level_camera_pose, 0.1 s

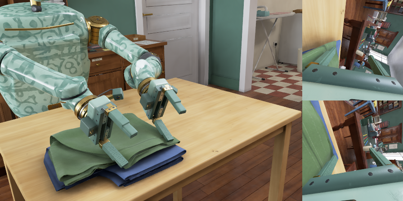R -71 309 562, 65 46 -60, 28 -88 -38, 100. L 45 310 680, 44 46 -77, 27 -88 -38, 100. Base. Camera 406, -2 34 94, 100 5 0
R482577391565546440528412462100 L511578420544546423527412462100 B500500500

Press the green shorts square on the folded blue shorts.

L511577420543546423527412462100
